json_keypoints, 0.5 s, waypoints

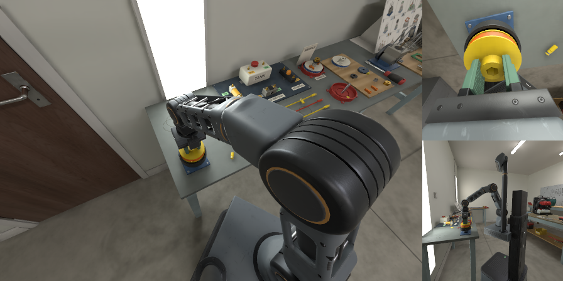R 237 399 111, 0 0 -100, 80 -60 0, 32. Base. Head 27 58. Camera 1 198 631, 47 24 -85, 46 -89 0
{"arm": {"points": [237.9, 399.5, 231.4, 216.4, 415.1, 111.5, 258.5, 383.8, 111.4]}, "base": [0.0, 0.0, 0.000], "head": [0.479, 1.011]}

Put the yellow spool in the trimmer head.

{"arm": {"points": [238.2, 399.7, 219.0, 230.1, 406.0, 99.0, 246.3, 393.9, 99.0]}}
